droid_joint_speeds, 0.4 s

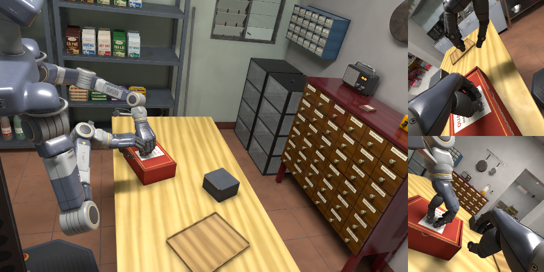R joints 66 29 -126 132 -40 -89 65, 399 -99 991, 50 -5 -87, 86 -7 50, 29, tips 15 25 125, 21 69 125, 4 69 125, -12 70 122, -28 71 109. L joints 31 68 -90 83 91 -57 -41, 466 4 912, 0 0 -100, -5 100 0, 5, tips 15 -37 124, 21 -56 126, 4 -57 125, -12 -57 121, -27 -60 109. Torso joints 621. Base. Camera 23 -1071 1727, 50 70 -51, 85 -50 15

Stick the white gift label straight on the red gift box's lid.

[0.00, 0.00, -0.01, 0.00, -0.01, -0.01, 0.00, 0.70, 0.000, 0.000, 0.000, 0.000, 0.000, 0.000, 0.000, 0.000, 0.000, 0.000, 0.000, 0.000, 0.000, 0.000, 0.000, 0.11, 0.13, 0.12, 0.16, 0.08, -0.17, 0.08, 0.95, 0.000, 0.000, 0.000, 0.000, 0.000, 0.000, 0.000, 0.000, 0.000, 0.000, 0.000, 0.000, 0.000, 0.000, 0.000, 0.000, 0.000, 0.000, 0.000]
